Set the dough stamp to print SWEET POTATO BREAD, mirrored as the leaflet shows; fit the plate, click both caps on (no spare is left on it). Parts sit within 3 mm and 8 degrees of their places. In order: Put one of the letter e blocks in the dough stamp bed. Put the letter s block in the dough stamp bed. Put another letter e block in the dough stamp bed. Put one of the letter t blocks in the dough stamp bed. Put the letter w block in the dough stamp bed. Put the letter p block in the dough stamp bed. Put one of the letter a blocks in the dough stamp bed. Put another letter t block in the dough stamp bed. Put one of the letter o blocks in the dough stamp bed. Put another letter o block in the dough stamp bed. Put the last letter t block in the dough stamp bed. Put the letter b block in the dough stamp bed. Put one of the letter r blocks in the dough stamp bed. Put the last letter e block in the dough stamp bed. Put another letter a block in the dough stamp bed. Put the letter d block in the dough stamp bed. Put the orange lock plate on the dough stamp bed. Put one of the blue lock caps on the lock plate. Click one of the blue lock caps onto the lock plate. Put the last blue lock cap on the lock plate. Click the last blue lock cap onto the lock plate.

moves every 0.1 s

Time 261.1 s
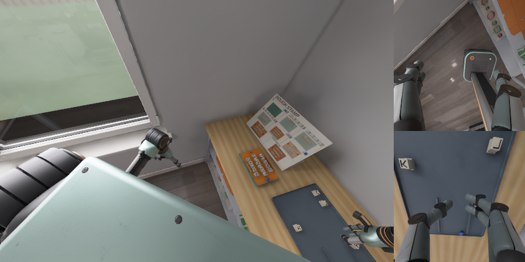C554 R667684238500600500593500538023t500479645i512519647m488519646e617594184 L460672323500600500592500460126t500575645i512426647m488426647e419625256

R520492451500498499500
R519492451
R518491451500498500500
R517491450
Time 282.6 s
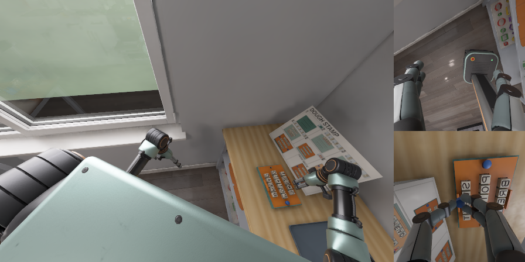C554 R632677293499600500400499491008t500486644i512510646m488512646e595620221 L460672323500600500592500460126t500575645i512426647m488426647e419625256

R469498541
R468499542
R470500540
R473502536501499500500
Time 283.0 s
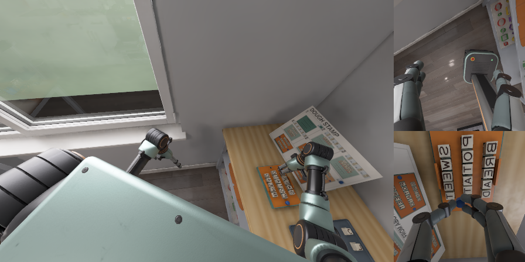C554 R619677310499600500400499490008t500486644i512510646m488512646e584621238 L460672323500600500592500460126t500575645i512426647m488426647e419625256

R477505530
R483509522
R488512515
R494511507
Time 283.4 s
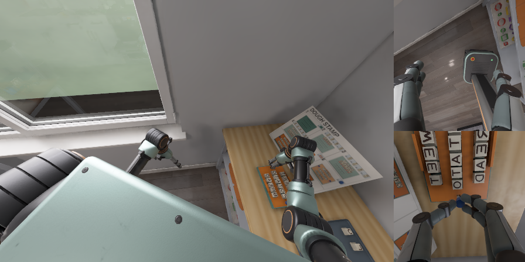C554 R612681320499600500401499490008t500486644i512510646m488512646e579619247 L460672323500600500592500460126t500575645i512426647m488426647e419625256

R497508503
R500504499
R500501499
hold
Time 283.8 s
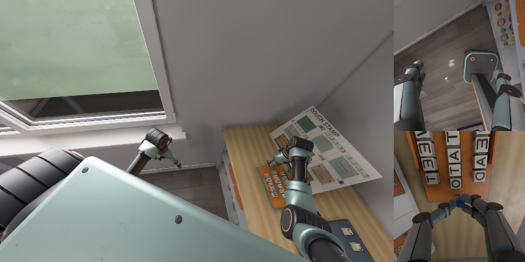C554 R612683320499600501401499490008t500486644i512510646m488512646e578619248 L460672323500600500592500460126t500575645i512426647m488426647e419625256

hold
hold
hold
hold
